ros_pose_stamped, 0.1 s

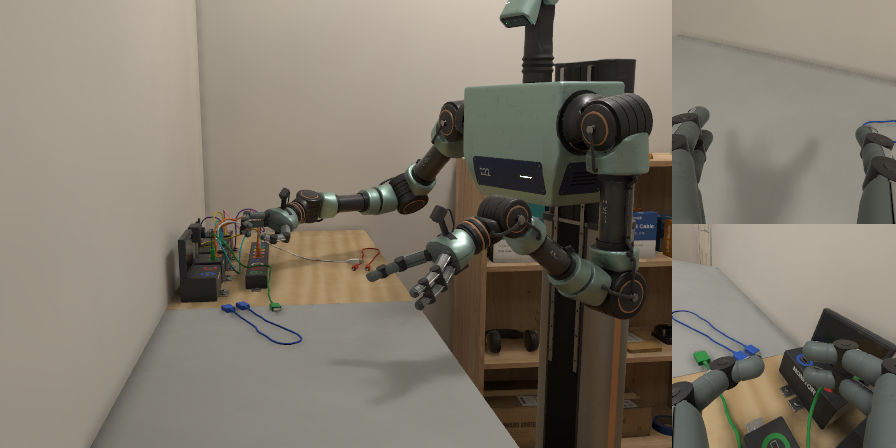R 590 -335 934, 81 57 -15, 58 -76 29, 30, tips 0 -24 130, 12 23 130, -12 23 131. L 532 235 940, 91 0 -41, 0 -100 0, 126, tips 0 75 145, 12 -74 147, -12 -74 147. Base. Camera 1064 1163 1228, -41 -90 -17, -91 42 -1
right_pose: {position: {x: 0.5901, y: -0.3349, z: 0.9338}, orientation: {x: -0.682, y: -0.333, z: -0.643, w: 0.101}}
right_gripper: {position: 0.0303}
right_thumb: {thumb_x: 0.0000, thumb_y: -0.0245, thumb_z: 0.1297}
right_index: {index_x: 0.0115, index_y: 0.0227, index_z: 0.1303}
right_middle: {middle_x: -0.0115, middle_y: 0.0232, middle_z: 0.1306}
left_pose: {position: {x: 0.5317, y: 0.2351, z: 0.9403}, orientation: {x: 0.841, y: 0.001, z: 0.541, w: 0.000}}
left_gripper: {position: 0.1261}
left_thumb: {thumb_x: 0.0000, thumb_y: 0.0751, thumb_z: 0.1455}
left_index: {index_x: 0.0115, index_y: -0.0741, index_z: 0.1465}
left_middle: {middle_x: -0.0115, middle_y: -0.0741, middle_z: 0.1465}
base: {forward: 0.0000, left: 0.0000, turn_left: 0.000}

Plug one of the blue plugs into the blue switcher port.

right_pose: {position: {x: 0.5994, y: -0.3189, z: 0.9302}, orientation: {x: -0.666, y: -0.409, z: -0.615, w: 0.103}}
right_gripper: {position: 0.0301}
right_thumb: {thumb_x: 0.0000, thumb_y: -0.0244, thumb_z: 0.1297}
right_index: {index_x: 0.0115, index_y: 0.0228, index_z: 0.1300}
right_middle: {middle_x: -0.0115, middle_y: 0.0237, middle_z: 0.1305}
left_pose: {position: {x: 0.5318, y: 0.2351, z: 0.9403}, orientation: {x: 0.841, y: 0.001, z: 0.541, w: 0.001}}
base: {forward: 0.0000, left: -0.0001, turn_left: 0.000}
